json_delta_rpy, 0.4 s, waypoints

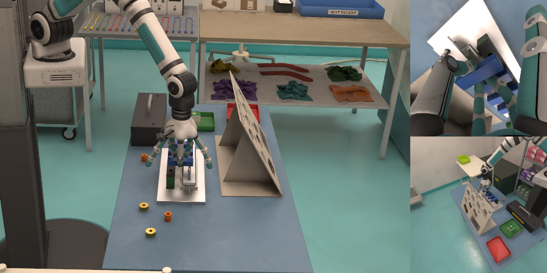R 446 -443 925, 0 0 -100, 17 99 0, 20, tips 0 -18 146, 96 -31 142, 9 16 145, -10 15 146, -90 -29 144. Base. Camera 204 -1991 1802, 18 87 -45, 98 -18 4

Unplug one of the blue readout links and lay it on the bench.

{"arm": {"position": {"x": -16.9, "y": -21.5, "z": 36.7}, "rotation": {"roll": 0.0, "pitch": 0.1, "yaw": -8.4}, "grip": 0.04, "thumb": {"thumb_x": 0.0, "thumb_y": 13.6, "thumb_z": -7.3}, "index": {"index_x": -0.4, "index_y": 0.1, "index_z": 0.2}, "middle": {"middle_x": -1.6, "middle_y": -11.6, "middle_z": -5.4}, "ring": {"ring_x": 2.4, "ring_y": -12.0, "ring_z": -5.4}, "little": {"little_x": 0.9, "little_y": 0.2, "little_z": 0.6}}, "base": {"forward": 0.0, "left": -0.1, "turn_left": 0.0}}
